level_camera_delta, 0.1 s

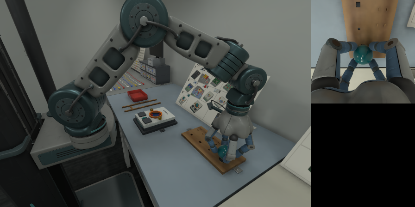R 235 370 363, 0 100 0, 95 0 -32, 48, tips 0 -33 157, 33 0 157, 0 34 157, -33 0 158. Base. Camera 1224, -1 45 90, 100 2 0

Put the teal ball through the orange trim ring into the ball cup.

R499496501500500500485t500506498i491500497m500493498r511500496 B500500500
